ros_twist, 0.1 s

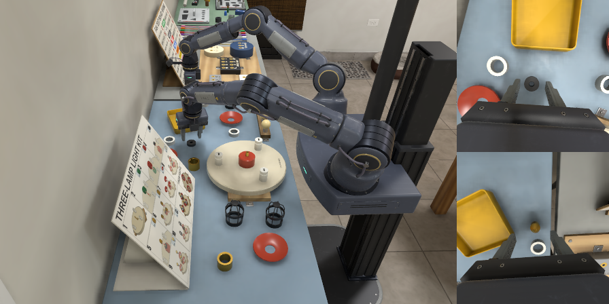R 575 -480 62, 2 1 -100, 0 -100 -1, 72. L 566 -190 38, 6 -24 -97, -96 -27 0, 52. Base. Camera 504 967 854, -6 -79 -61, -100 5 2

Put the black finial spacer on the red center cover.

right_twist: {linear: {x: 0.010, y: -0.021, z: -0.019}, angular: {x: -0.01, y: 0.03, z: 0.02}}
right_gripper: {position: 0.072}
left_twist: {linear: {x: 0.000, y: 0.000, z: 0.000}, angular: {x: 0.00, y: 0.00, z: 0.00}}
left_gripper: {position: 0.052}
cmd_vel: {linear: {x: 0.000, y: 0.000}, angular: {z: 0.00}}
